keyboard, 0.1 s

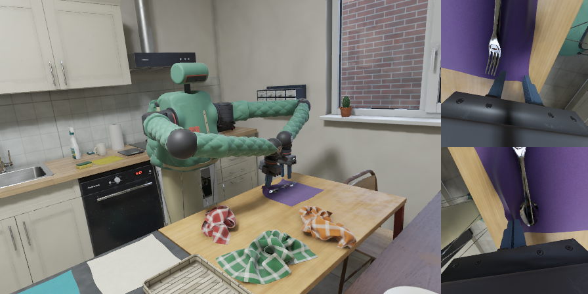R 200 532 1348, -13 98 16, 61 21 -76, 2. L 319 537 1471, 0 100 -1, -63 1 77, 36. Base. Camera 707, -2 23 97, 100 8 0

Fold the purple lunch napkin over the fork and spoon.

R> x2 L> a1 f4
